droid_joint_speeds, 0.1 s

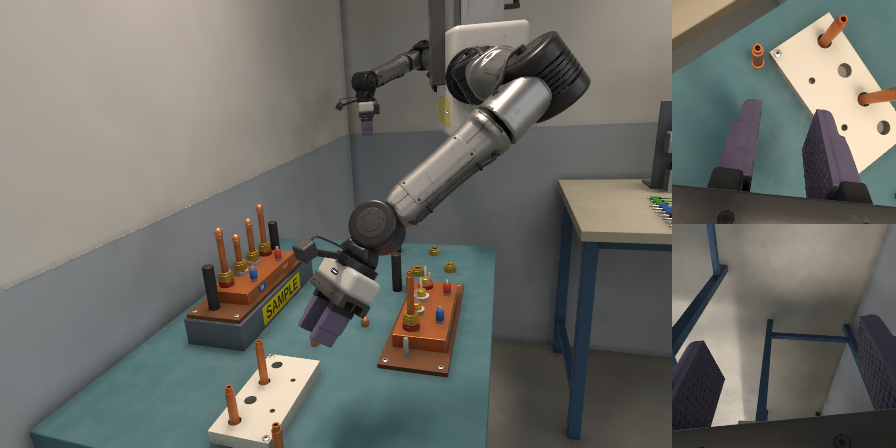R joints 5 102 -12 138 -87 76 -135, 308 -399 323, 0 0 -100, 0 -100 0, 94. L joints 59 95 -96 86 -125 19 55, 386 746 168, 55 32 -77, 52 -86 1, 32. Torso joints 498. Base. Camera 291 1345 519, 9 -95 -30, -99 -7 -8

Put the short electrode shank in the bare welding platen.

[0.01, 0.01, -0.02, 0.00, 0.00, -0.01, 0.00, 0.00, -0.06, -0.80, 0.06, -1.25, 0.26, 0.31, 0.44, 0.66, 0.000, 0.000, 0.000, 0.00]
